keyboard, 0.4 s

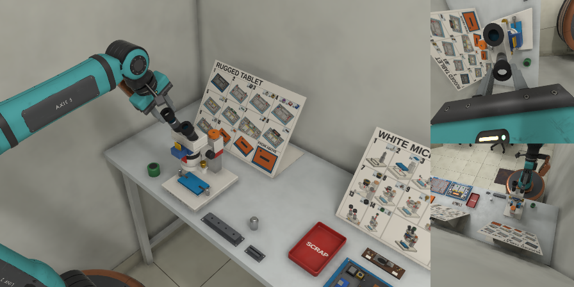R -160 612 920, 30 90 31, -63 43 -65, 36. Base. Camera 934, -2 62 78, 100 3 0

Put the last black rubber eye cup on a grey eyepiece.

> d2 f6 w2 x5
